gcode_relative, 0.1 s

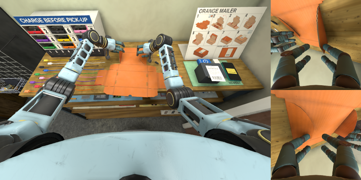R 682 -52 892, 49 50 -71, -20 86 46, 30, tips 18 -23 131, 19 23 131, -19 23 131, -19 -23 131. L 694 92 920, 47 -59 -66, 42 80 -42, 32, tips 19 25 131, 19 -23 131, -19 -23 131, -19 23 131. Base. Camera 119 0 1353, 48 -1 -88, -2 -100 0

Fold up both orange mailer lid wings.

T1 G91 G1 X0.0 Y0.0 Z0.0 A0.0 B0.0 C0.0 S32.6
T2 G91 G1 X-0.9 Y-8.5 Z-2.2 A0.0 B0.0 C0.0 S29.2
